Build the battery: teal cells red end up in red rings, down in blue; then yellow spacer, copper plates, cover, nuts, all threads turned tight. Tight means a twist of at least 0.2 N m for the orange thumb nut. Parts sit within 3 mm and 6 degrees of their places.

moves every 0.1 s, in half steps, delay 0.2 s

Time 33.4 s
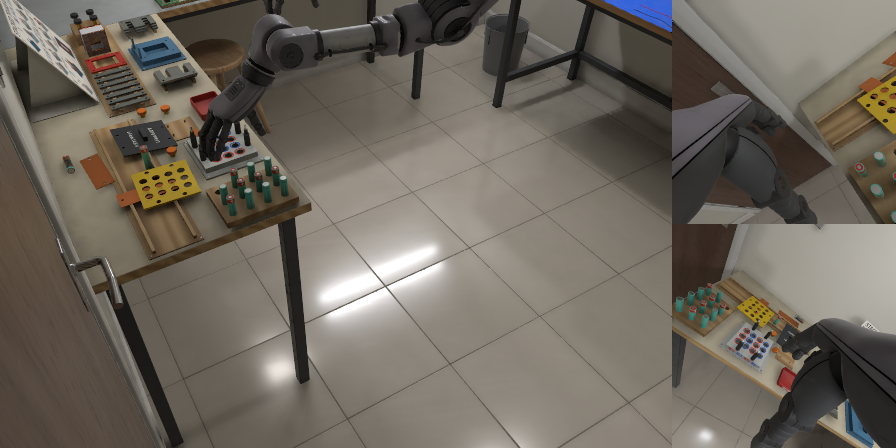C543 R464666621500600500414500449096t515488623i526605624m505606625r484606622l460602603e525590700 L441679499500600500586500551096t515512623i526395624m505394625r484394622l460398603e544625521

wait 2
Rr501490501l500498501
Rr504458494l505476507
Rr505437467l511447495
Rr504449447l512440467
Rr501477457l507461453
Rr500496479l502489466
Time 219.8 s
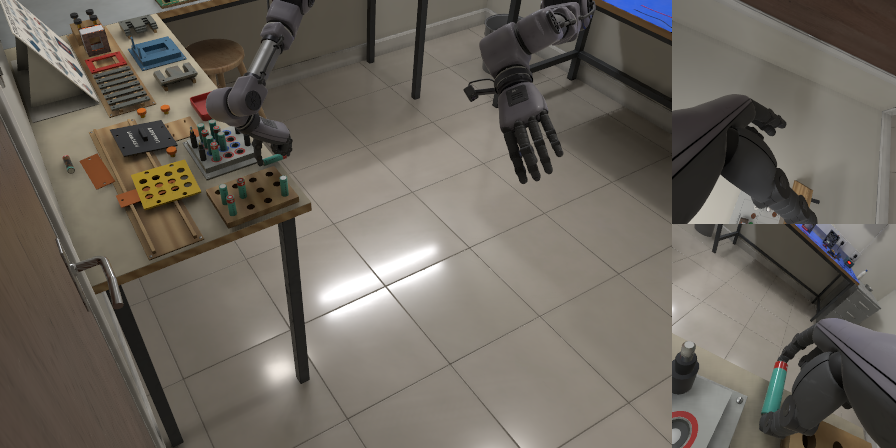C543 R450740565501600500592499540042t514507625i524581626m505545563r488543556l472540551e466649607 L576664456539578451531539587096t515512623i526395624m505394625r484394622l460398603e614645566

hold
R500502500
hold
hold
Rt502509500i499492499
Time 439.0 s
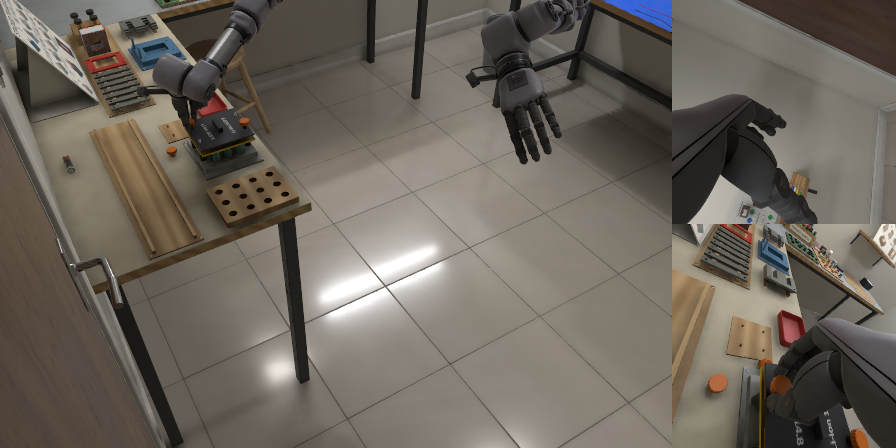C543 R395720577500600500486500599022t515527624i522563626m505564625r488543555l472540551e449645607 L579666472540578451531539587096t515512623i526395624m505394625r484394622l460398603e617646582

R503500500498392501500t499496500i500503500m500503500
R503500500500390503500t500497500
R502498499500390503500t500499500
R500498500500390500500t500501500i500501500r500499502l500499501
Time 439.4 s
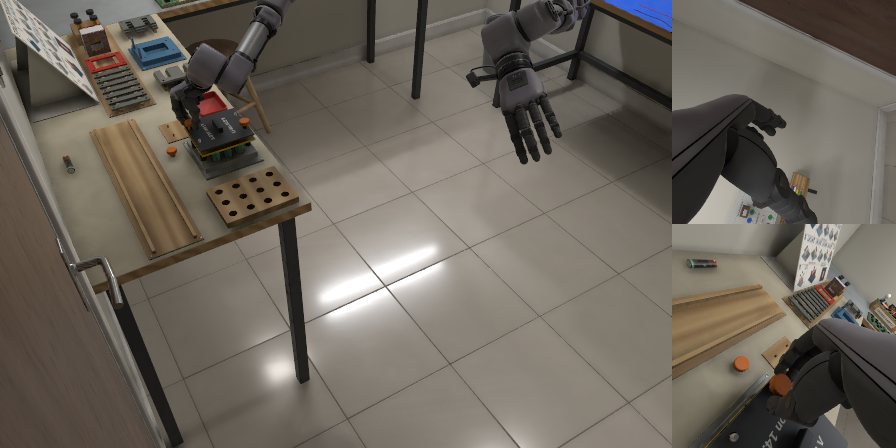C543 R396720577501600500419500558027t514525624i522566626m505567625r488543555l472540551e459649625 L579666472540578451531539587096t515512623i526395624m505394625r484394622l460398603e617646582

R501500502499392498500i500502500r500498504l500499504
R501498502497392500500t500501500r500499505l500499504
R501498502497392500500r500499505l500499505
R501498502497402500500m500501500r500499505l500499504
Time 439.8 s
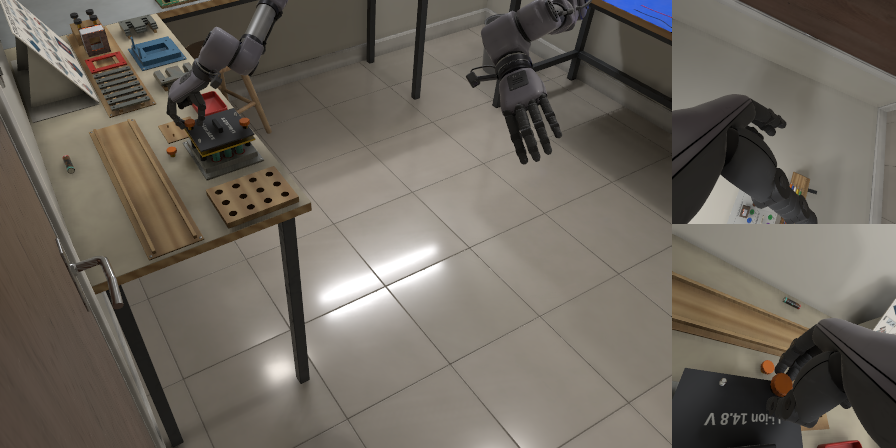C543 R396720577500600501405500470028t514525624i522568626m505567625r488541559l473539554e458643650 L579666472540578451531539587096t515512623i526395624m505394625r484394622l460398603e617646582

R498498501497410500500r500499504l500499503
R498498501499418498500
R497498500499422498500
R497500502499428498500r500500501l500500501
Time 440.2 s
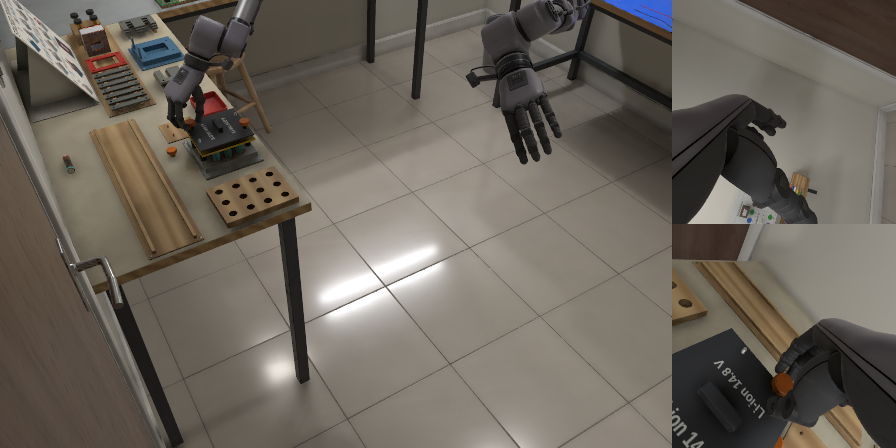C543 R397720577500600501439500421029t514525624i522569626m505568625r489540564l473538558e450636658 L579666472540578451531539587096t515512623i526395624m505394625r484394622l460398603e617646582

R497500502499432498500r500500501
R498498501500430497500r500500501
R499498498502428499500r500500501
R499496498500424497500
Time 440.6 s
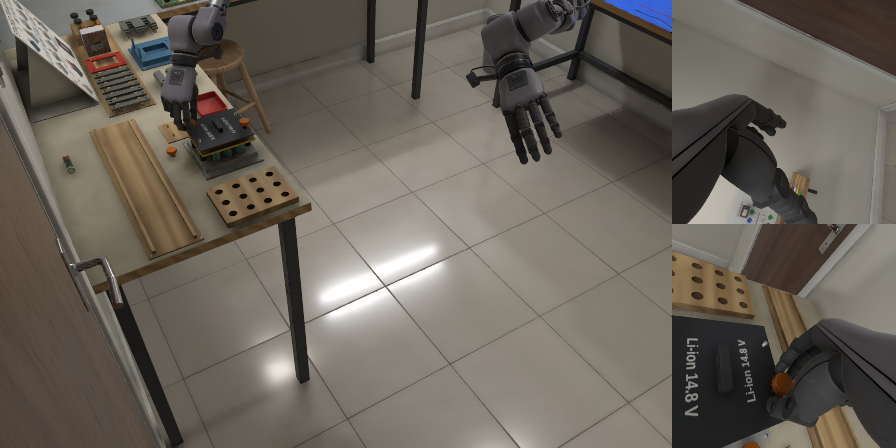C543 R396721578499600501495501400029t514525624i522569626m505568625r489540565l473538559e434627657 L579666472540578451531539587096t515512623i526395624m505394625r484394622l460398603e617646582

R500498500500412497500t501500500
R496496498500402497500
R498496497500394497500
R500496497500392497500
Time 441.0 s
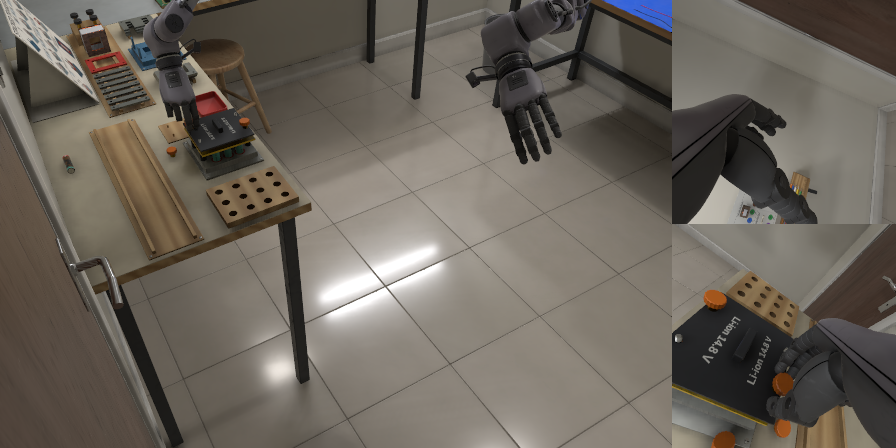C543 R396721578498600501549501413029t515525624i522569626m505568625r489540566l473538559e427626649 L579666472540578451531539587096t515512623i526395624m505394625r484394622l460398603e617646582

R499498498502390499500
R499498498503394498500
R500498497503412498500
R502498499503438498500
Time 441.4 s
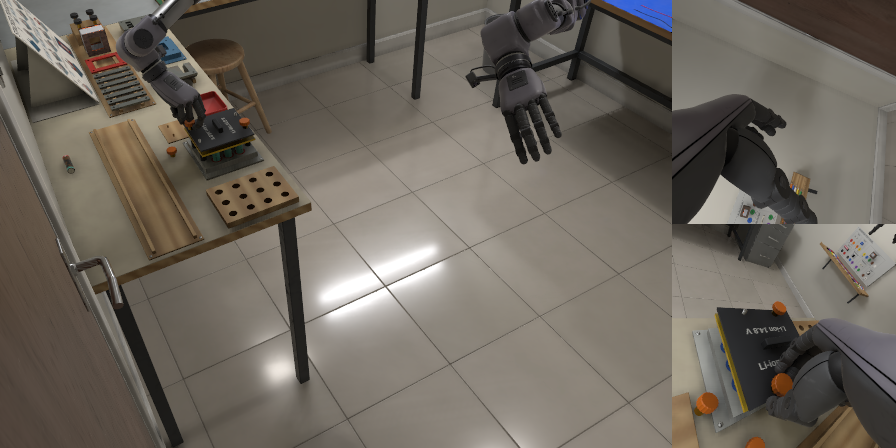C543 R395720577499600499597501475029t515525624i522569626m505568625r489540566l473538559e426631626 L579666472540578451531539587096t515512623i526395624m505394625r484394622l460398603e617646582

R501498502504466499500
hold
hold
hold
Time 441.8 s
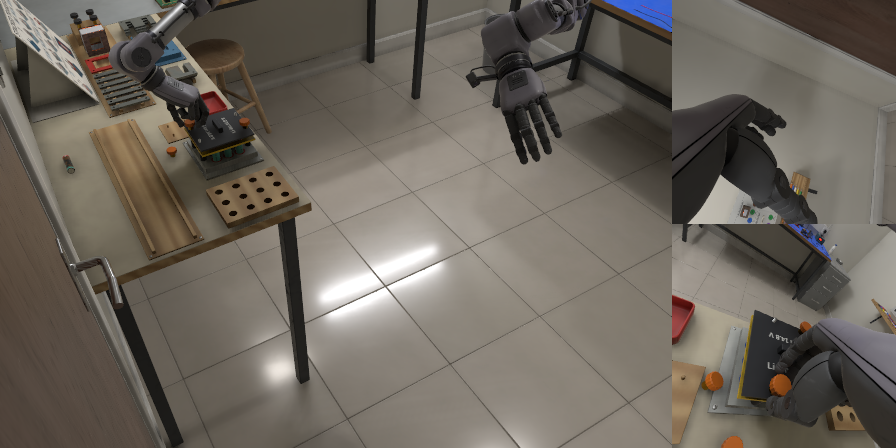C543 R396720577500600500599500514029t515525624i522569626m505568625r489540566l473538559e429633610 L579666472540578451531539587096t515512623i526395624m505394625r484394622l460398603e617646582

R500500500500502500500t500502500i500496500m500498500
R500500500500504500500t500505500i499493500m500495500
R498498501500508500500m500495500
R500498500500514500500t500505500i499493499m500495500
R501500502500532500500t500501500i500497499m500499500
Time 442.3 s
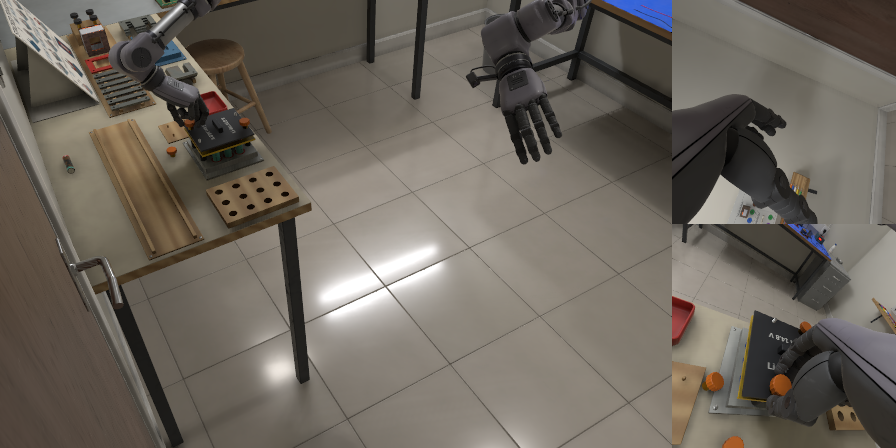C543 R396720577500600500599500513024t515527624i522565626m505566625r489540566l473538559e429633610 L579666472540578451531539587096t515512623i526395624m505394625r484394622l460398603e617646582

R498500501498554501500t501506499i500495499m500498499r500500499
R498500501498582501500t501509497i500495498m500497498r500500497l500500497
R500500500498604501500m500496498
R500500500497614500500i500494498r500500497
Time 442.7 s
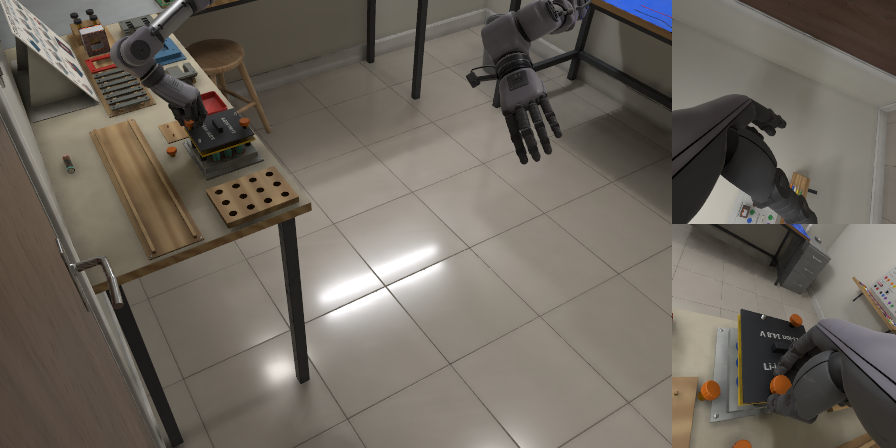C543 R396720577499600500599501489021t515528625i522563626m505564626r489540566l473538559e427633617 L579666472540578451531539587096t515512623i526395624m505394625r484394622l460398603e617646582

R500500500497614500500r500500497l500500498
R501498502497604500500l500500498
R500500503498594501500r500500497l500500498
R500500503498588501500
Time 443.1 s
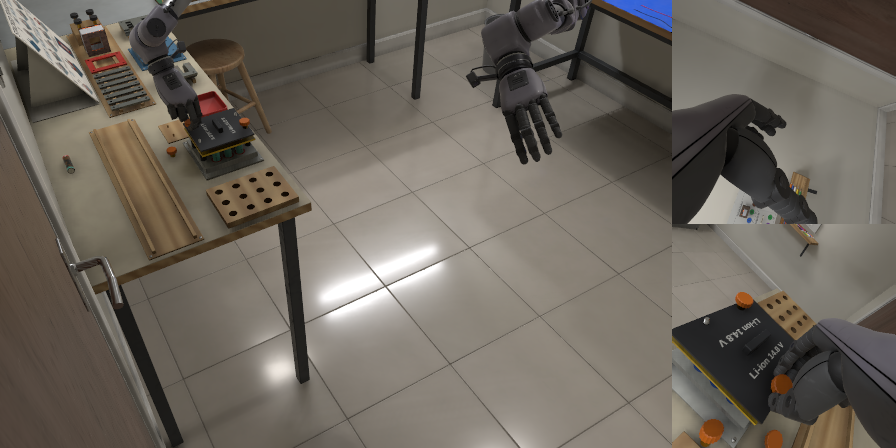C543 R396720577500600501560501420019t515529624i522563625m505564625r489540562l473538556e426627643 L579666472540578451531539587096t515512623i526395624m505394625r484394622l460398603e617646582

R500500503498578501500m500495498r500501497l500501498
R498500501498574501500
R498500501500570503500
R501500502500570503500t502507498r500501498l500501498
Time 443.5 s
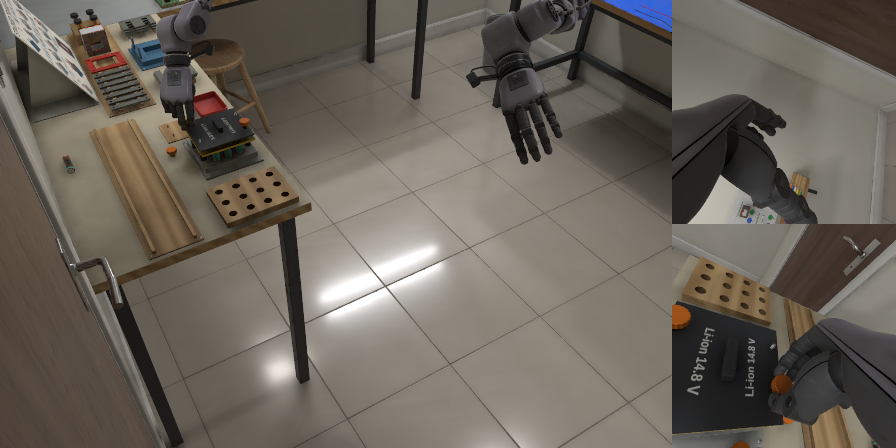C543 R396720577501600501499501400019t514530624i522563626m505565625r488541559l473538554e433626656 L579666471540578451531539587096t515512623i526395624m505394625r484394622l460398603e617646582

R501500502500572503500
R501500502500574503500
R501500502501586502500
R501500502501598502500
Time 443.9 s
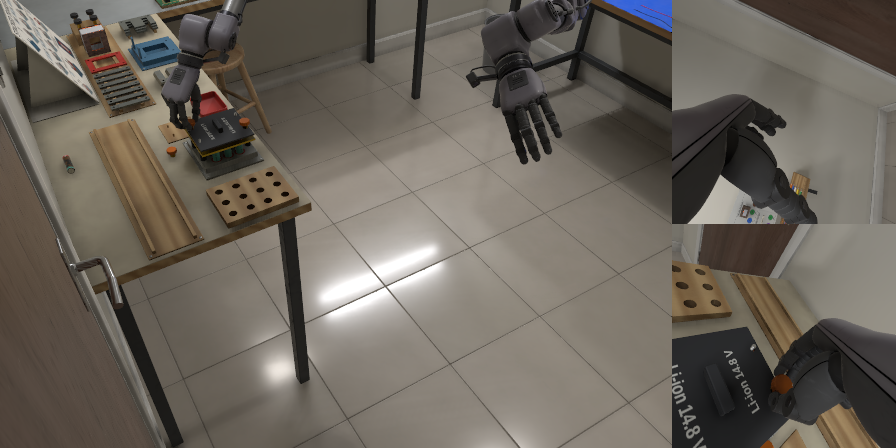C543 R396720577501600500443501418019t515530624i522563626m505565625r488542556l472539551e449635658 L579666471540578451531539587096t515512623i526395624m505394625r484394622l460398603e617646582

R500500500501608502500
R498500501501614502500
R498500501502614503500
R501500502504614502500
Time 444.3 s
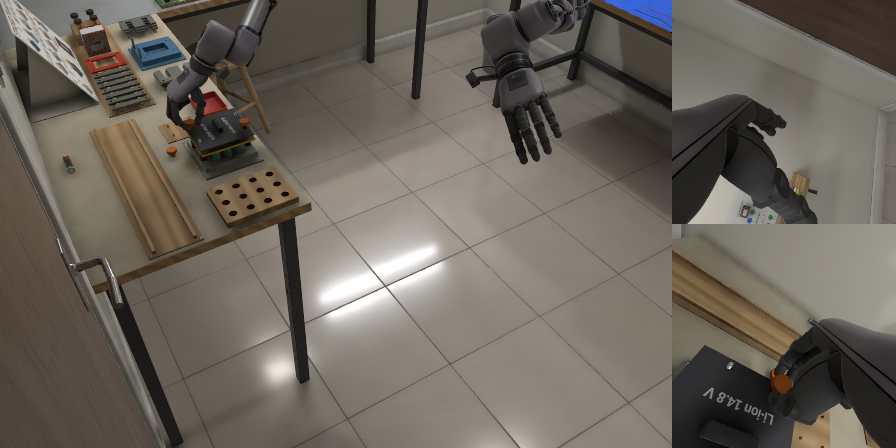C543 R396720576501600499402501479019t516530624i522564626m505565625r488542556l472540551e459644647 L579666472540578451531539587096t515512623i526395624m505394625r484394622l460398603e617646582

R501500502503618500500
R501500502503616500500
R501500502503616500500
R501500502502616499500
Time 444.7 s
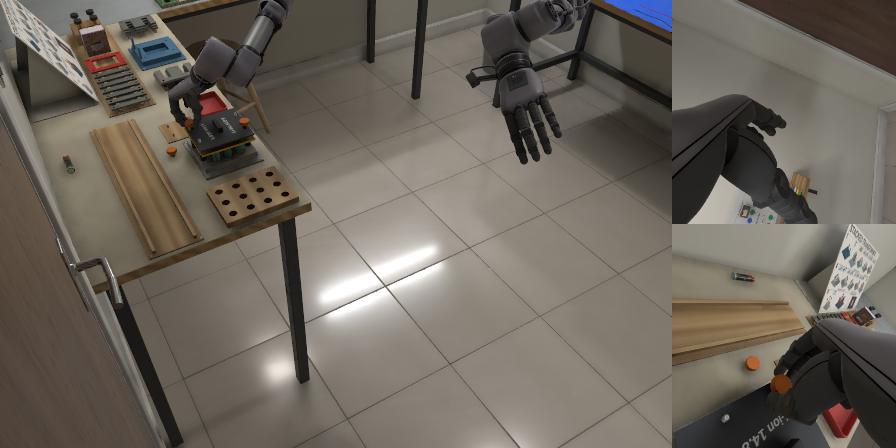C543 R396720576500600499420501560019t516530624i522563626m505564625r488542556l472540551e459649625 L579666471540578451531539587096t515512623i526395624m505394625r484394622l460398603e617646582

R501500502503600498500
R503500500503574498500
R503498500502546499500
hold
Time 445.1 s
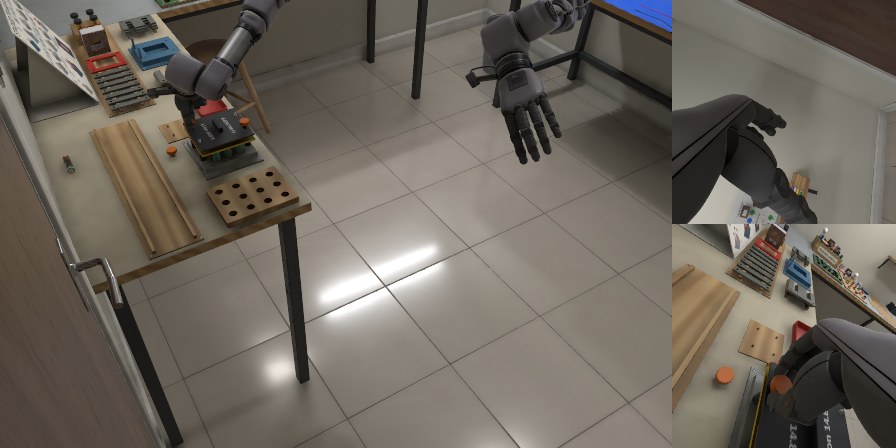C543 R395720577499600499479501598019t516529624i522563626m505564625r488542556l472540551e452646610 L579666472540578451531539587096t515512623i526395624m505394625r484394622l460398603e617646582

Rt499507499r500501500l500501500
hold
Rm500497499
Rt500503499i500498499m500499499
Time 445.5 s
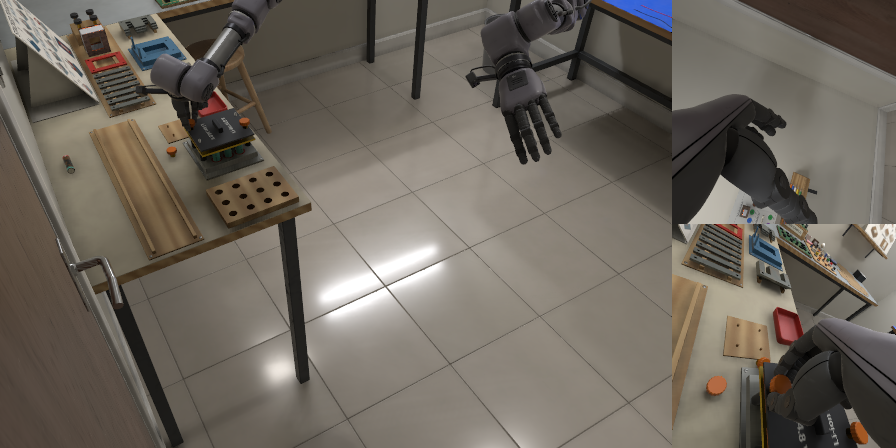C543 R395720577499600500500500600019t516529624i522563626m505563625r488543556l472540551e449644606 L579666472540578451531539587096t515512623i526395624m505394625r484394622l460398603e617646582

R503500500500494500500t500500499i500501500m500501500r500499500l500499500
R503500500500478500500t500499500
R502500499500456500500t500499500i500501500m500501500
R502502499500428500500t500499500i500501500m500501500
R502500499500400500500t500498500i500502500m500502500
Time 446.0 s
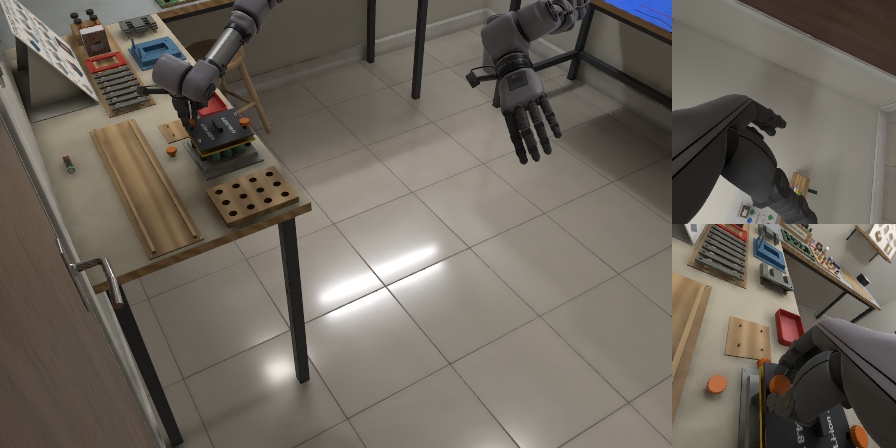C543 R395720577500600500493500600022t516528624i522564626m505564625r488542556l472540551e450645608 L579666471540578451531539587096t515512623i526395624m505394625r484394622l460398603e617646582

R503500500500386500500m500502500
R503500500500386500500t500499500
R500500500498384501500t500501500
R500500500498382501500
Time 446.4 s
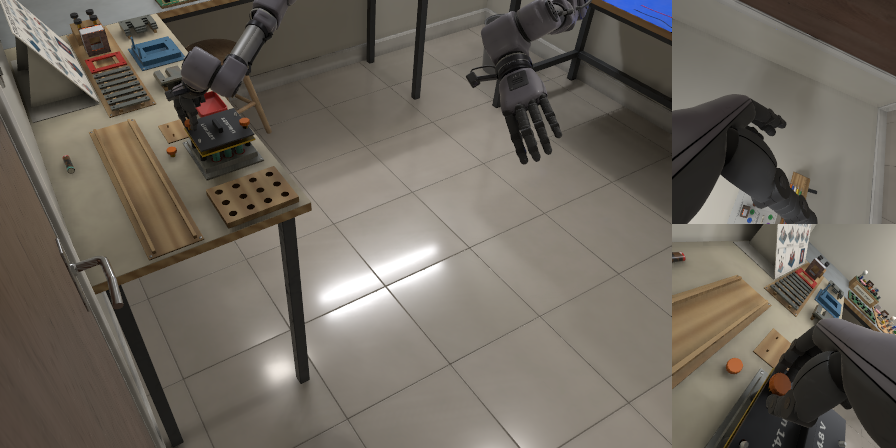C543 R396720577501600500432500573026t516526624i522567626m505566625r488542556l472540551e459649622 L579666472540578451531539587096t515512623i526395624m505394625r484394622l460398603e617646582

R501498502498382501500r500500501l500500501
R501498502497382500500i500500499r500499502l500499502
R501498502497386500500
R500498500497394500500l500500501
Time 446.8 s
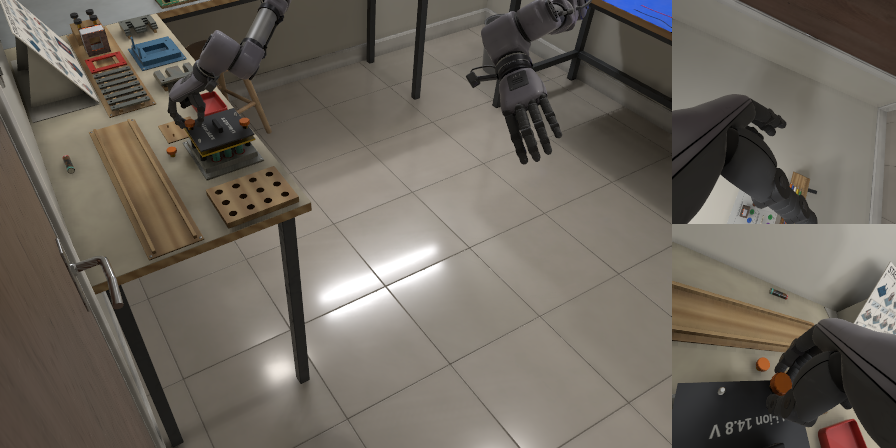C543 R396720577500600501400500495026t516527624i522567626m505567625r488542556l472539551e460645645 L579666472540578451531539587096t515512623i526395624m505394625r484394622l460398603e617646582

R500498500497404500500
R498498501497418500500
R498498501499426498500i500500501
R498500501500430500500
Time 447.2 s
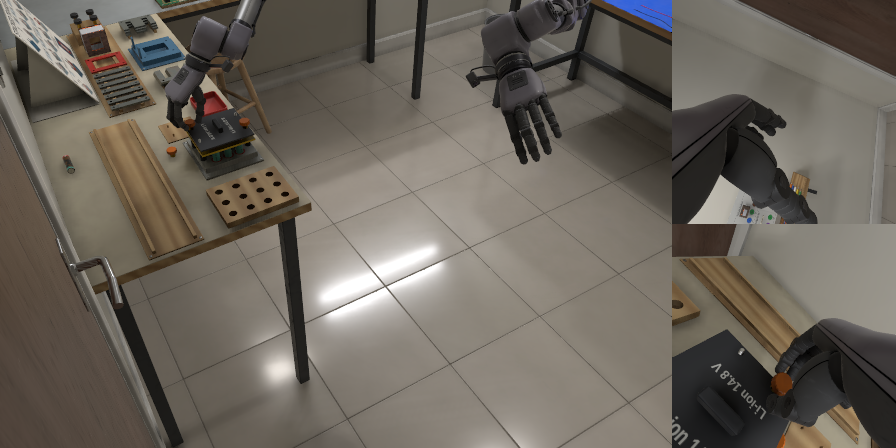C543 R397720577500600501440500420026t516527624i522568625m505568625r488541558l473539553e447634659 L579666472540578451531539587096t515512623i526395624m505394625r484394622l460398603e617646582

R498500501500430500500
R498500501502428499500
R498498501500430497500
R500498500500420497500
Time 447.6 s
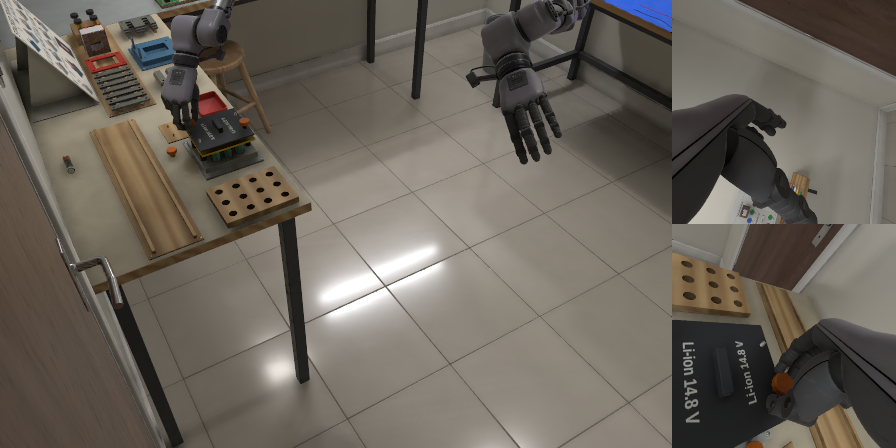C543 R396721578499600501489501401026t516527624i522568626m505568625r488541558l472539553e434627657 L579666472540578451531539587096t515512623i526395624m505394625r484394622l460398603e617646582

R500498500500408497500
R499496498500398497500
R499498498502390499500
R499500498502388499500
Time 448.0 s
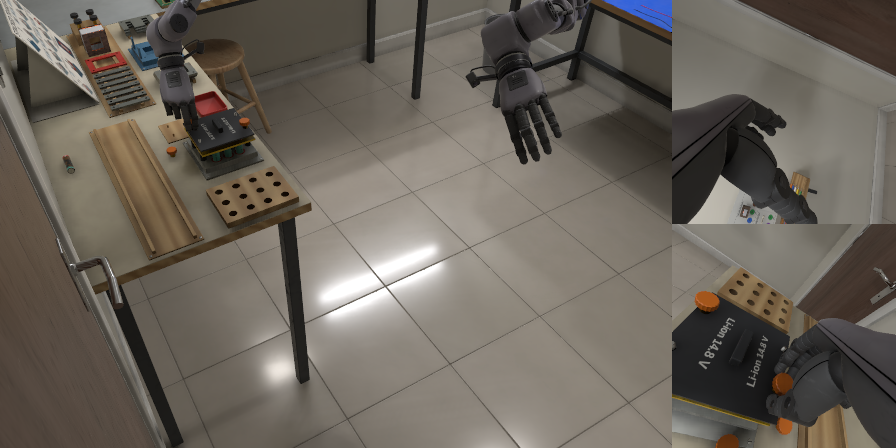C543 R396720578499600500550501414026t516527624i522568626m505568625r488541558l472539553e426627644 L579666472540578451531539587096t515512623i526395624m505394625r484394622l460398603e617646582

R499500498502386499500t500499500i500501499r500499504l500499503
R500498500504394499500t499499500m500501500r500499506l500499504
R502498499504414499500r500499506l500499505
R501500502504442499500r500500504l500499504
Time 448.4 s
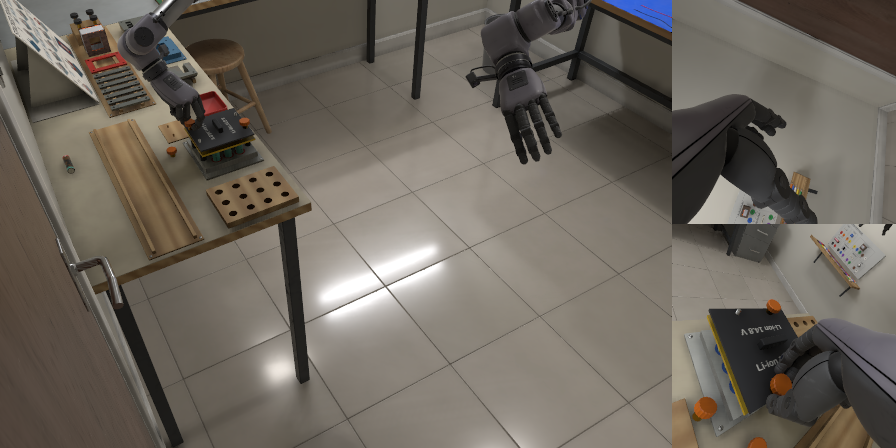C543 R395720577499600498595500469026t516527624i522568626m505567625r488541558l473539553e426632624 L579666472540578451531539587096t515512623i526395624m505394625r484394622l460398603e617646582

R500500503504472499500r500500503
hold
hold
hold
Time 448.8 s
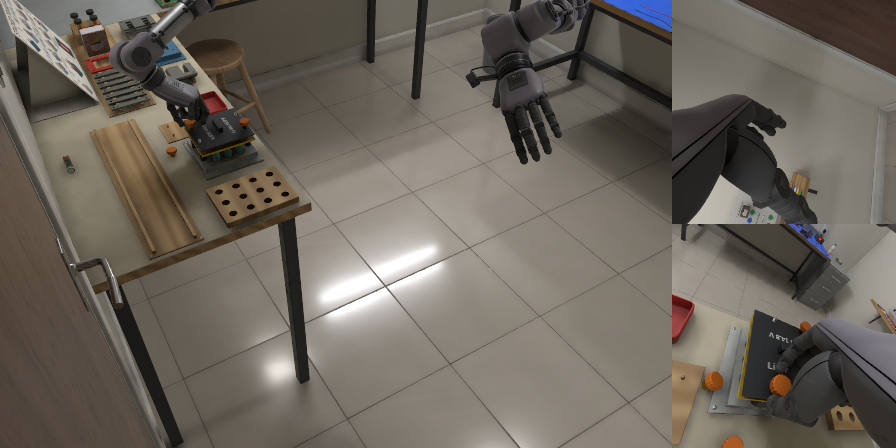C543 R396720577500600499599500515028t515526624i522569625m505568625r489540565l473537559e429633609 L579666472540578451531539587096t515512623i526395624m505394625r484394622l460398603e617646582

Ri500499500
Ri500500501m500499500
R500500500500502500500t500504500i500496500m500496500
R500500500500504500500i500495500
R498500501501508502500i499494499m500496500
R501500502501512502500t500498500i500495500m500496500
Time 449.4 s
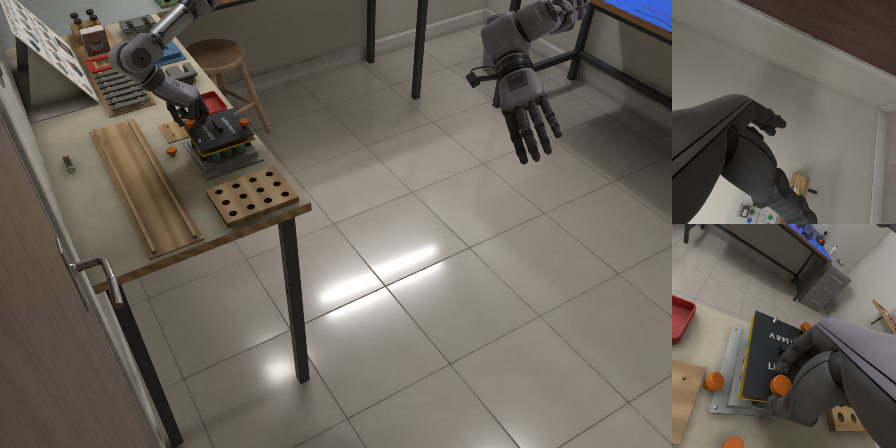C543 R396720577500600500599500514026t515527624i522568626m505567625r489540566l473537559e429633609 L579666472540578451531539587096t515512623i526395624m505394625r484394622l460398603e617646582

R501500502500530500500t500501500i500499500m500499500
R498500501500552500500t501507498i500499499m500499499r500500499l500500499
R498500501498578501500t501511498i500498499m500498499r500500497l500500497
R500500500498602501500t501509498
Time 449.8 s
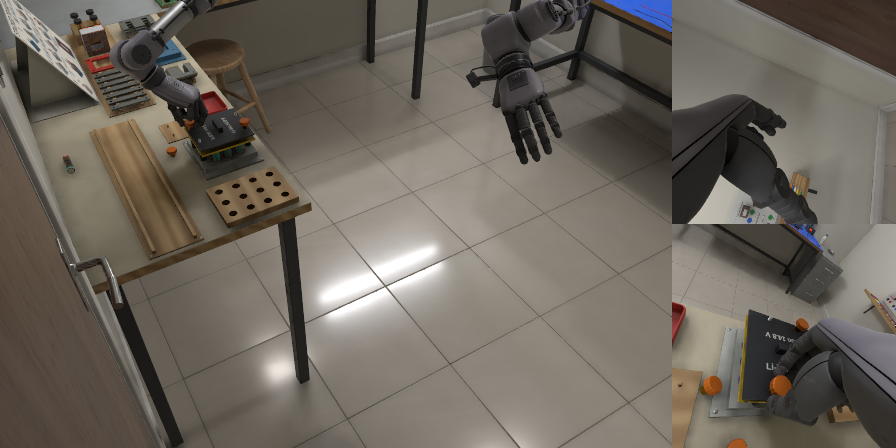C543 R396720577500600501600500501022t515527624i522563625m505563625r489540566l473537559e428633613 L579666471540578451531539587096t515512623i526395624m505394625r484394622l460398603e617646582

R501500502497612500500i500496499m500495498r500500497
R503500500497614500500r500500497l500500498
R503498500497606500500t501506499l500500498
R501500502497598500500r500500497l500500498
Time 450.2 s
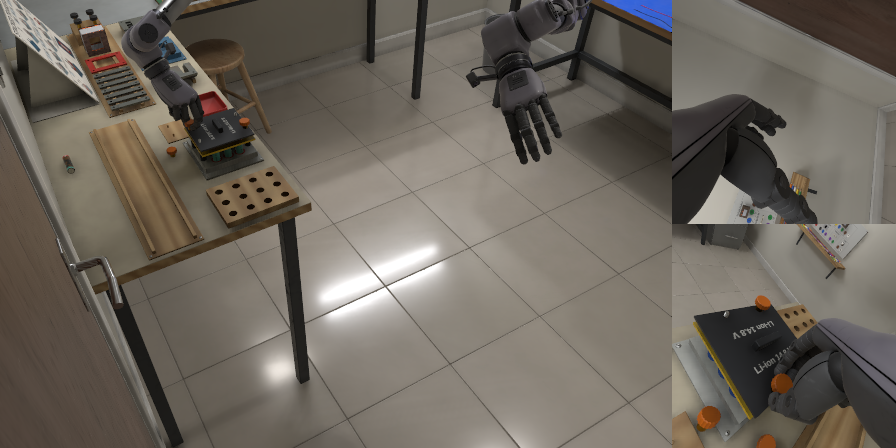C543 R396720578499600501577501436020t515530624i522564625m505565625r489540563l473537556e426629636 L579666472539578451531539587096t515512623i526395624m505394625r484394622l460398603e617646582

R501500502498586501500r500501497l500501498
R501500502498580501500
R500500500498574501500
R500500500498570501500r500501498l500501498
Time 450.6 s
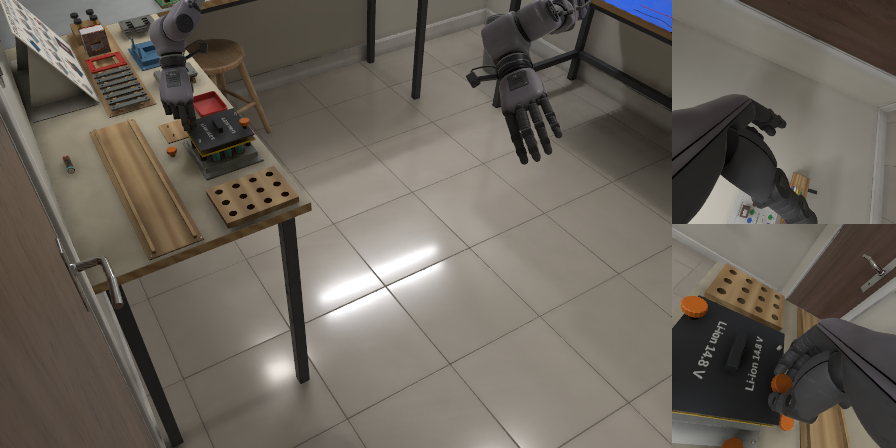C543 R396720577500600502515501401020t515530624i522564625m505565625r489540559l473538554e430625654 L579666471540578451531539587096t515512623i526395624m505394625r484394622l460398603e617646582

R500500500498570504500
R501500502500572503500
R501500502500572503500r500501499l500501499
R500500500500584503500
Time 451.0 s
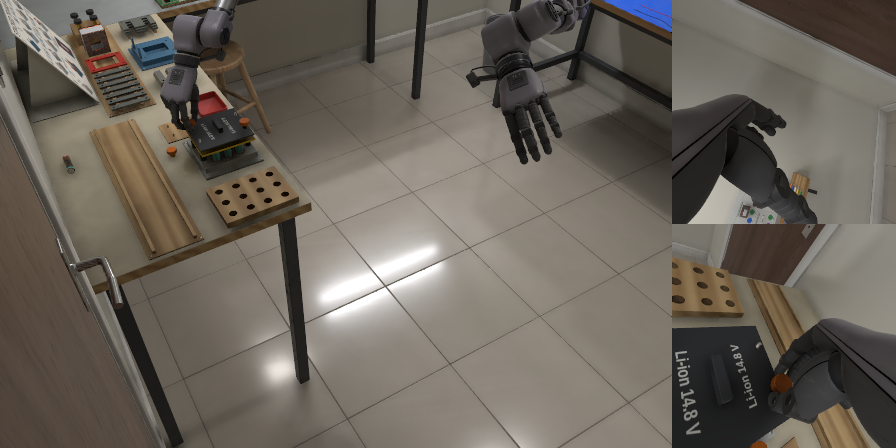C543 R396720577501600501456501410020t515530624i522564625m505565625r488542557l472539552e445633659 L579666471540578451531539587096t515512623i526395624m505394625r484394622l460398603e617646582

R500500500501596502500
R500500500501608502500
R498500501500614503500
R498500501501616502500
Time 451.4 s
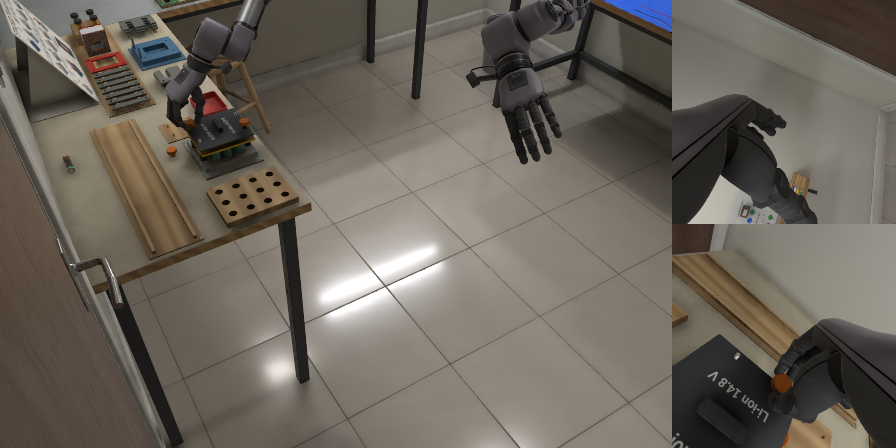C543 R396720577501600500410501456020t515531624i522565625m505565625r488543556l472540551e457642651 L579666471540578451531539587096t515512623i526395624m505394625r484394622l460398603e617646582

R498500501501618502500
R498500501503614500500
R501500502503616500500
R500500503503616500500
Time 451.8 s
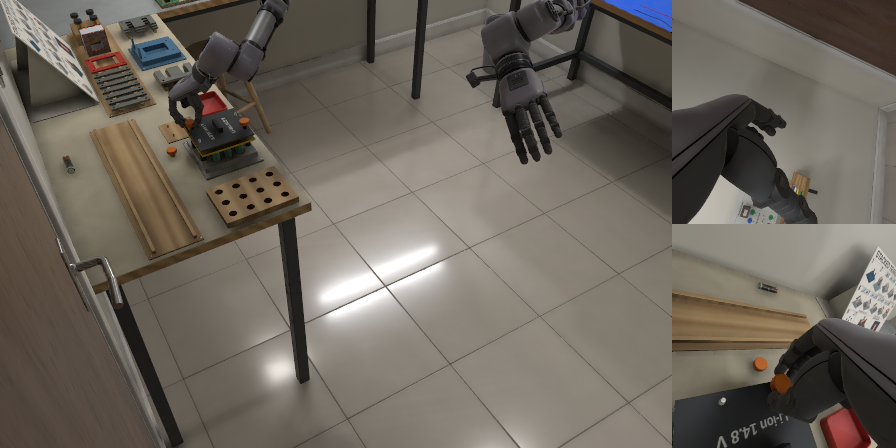C543 R396720576500600499404501529020t516530624i522564625m505564625r488543556l472540551e461648637 L579666471540578451531539587096t515512623i526395624m505394625r484394622l460398603e617646582

R500500503502616499500
R501500502502602499500
R501500502502580499500
R501500502502548499500
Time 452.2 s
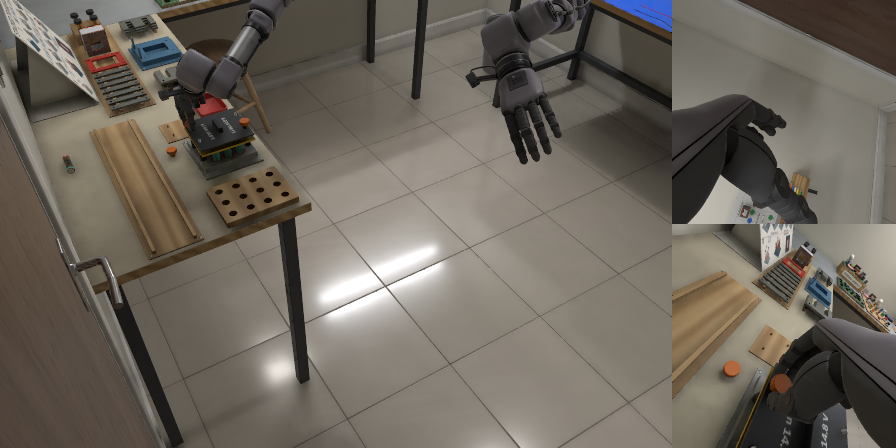C543 R395720576500600499470501595020t516530624i522564625m505564625r488543556l472540551e452646611 L579666471540578451531539587096t515512623i526395624m505394625r484394622l460398603e617646582

R501500502502520499500
hold
hold
R503500500500494500500t500505498i500497499m500498499
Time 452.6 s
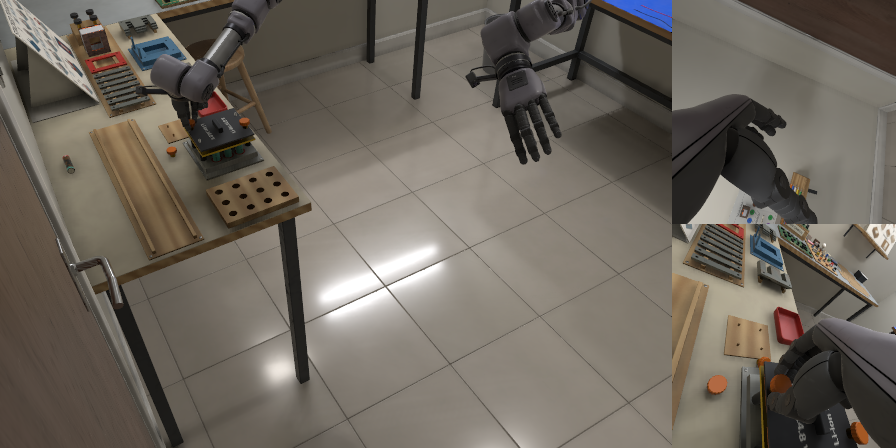C543 R395720577500600500500500600020t516529624i522564625m505564625r488543556l472540551e449644606 L579666472540578451531539587096t515512623i526395624m505394625r484394622l460398603e617646582

R503500500500488500500t500502500i500499500m500499500
R503500500500472500500t500499500i500501500m500501500
R503500500500450500500
R503500500500420500500t500499500i500501500m500501500
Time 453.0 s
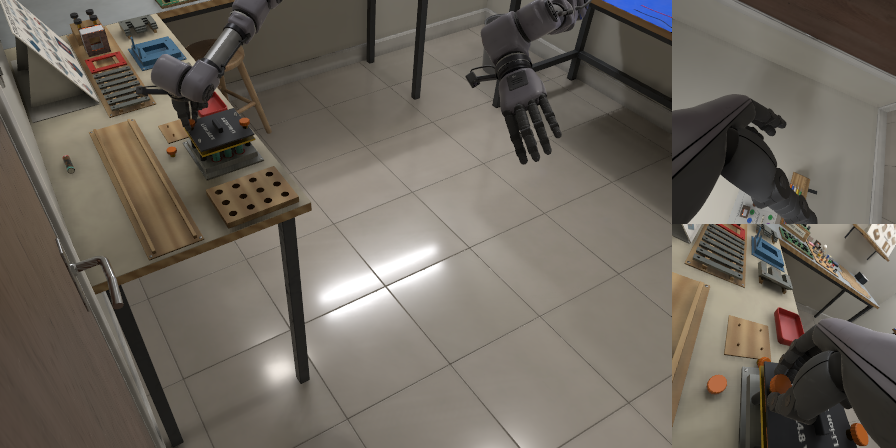C543 R395720577500600500497500600020t516529624i522564625m505564625r488543556l472540551e449644607 L579666472540578451531539587096t515512623i526395624m505394625r484394622l460398603e617646582

R500500500500394500500t500499500i500501500m500502500
R500500500498386501500t500498500i500502500m500502500
R503500500498384501500
R503500500498384501500
